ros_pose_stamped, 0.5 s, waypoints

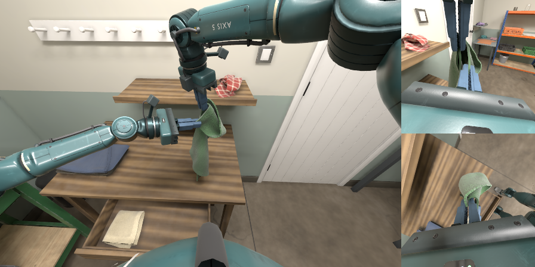R 537 20 1198, 13 -17 -98, -76 -65 1, 5. L 505 37 1150, 39 -91 -14, -91 -36 -20, 3. Base. Head 3 40. Camera 114 4 1436, 76 4 -64, 5 -100 0
right_pose: {position: {x: 0.5368, y: 0.0197, z: 1.1983}, orientation: {x: 0.902, y: -0.417, z: 0.098, w: 0.049}}
right_gripper: {position: 0.0052}
left_pose: {position: {x: 0.5050, y: 0.0374, z: 1.1497}, orientation: {x: 0.586, y: -0.477, z: 0.579, w: 0.305}}
left_gripper: {position: 0.0027}
base: {forward: 0.0000, left: 0.0000, turn_left: 0.000}
head: {pan: 0.052, tilt: 0.700}

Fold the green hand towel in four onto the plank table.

right_pose: {position: {x: 0.5367, y: 0.0196, z: 1.1987}, orientation: {x: 0.902, y: -0.418, z: 0.098, w: 0.050}}
right_gripper: {position: 0.0064}
left_pose: {position: {x: 0.5049, y: 0.0396, z: 1.1434}, orientation: {x: 0.585, y: -0.475, z: 0.581, w: 0.307}}
left_gripper: {position: 0.0000}
